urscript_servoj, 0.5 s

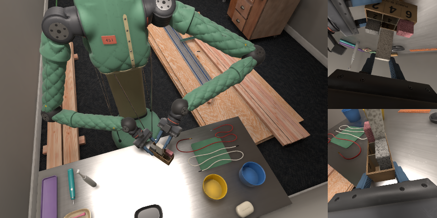R joints 10 30 -55 121 -2 -47 -148, 571 55 25, 66 53 -53, 62 -78 0, 53. L joints 58 57 -87 131 -148 39 -142, 609 81 172, 47 -62 -63, 79 61 0, 39. Torso joints 864. Camera 980 -30 1063, -53 18 -83, 30 95 1
servoj([0.1766, 0.5252, -0.9614, 2.1102, -0.0270, -0.8229, -2.5902]) # right
rq_move(132) # right
servoj([1.0066, 0.9969, -1.5166, 2.2868, -2.5802, 0.6730, -2.4855]) # left
rq_move(165) # left
set_torso([0.864])

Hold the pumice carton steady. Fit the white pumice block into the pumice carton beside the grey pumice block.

servoj([0.1768, 0.5247, -0.9619, 2.1093, -0.0286, -0.8238, -2.5910]) # right
rq_move(143) # right
servoj([0.9953, 0.9913, -1.5327, 2.2691, -2.6124, 0.6549, -2.4722]) # left
rq_move(187) # left
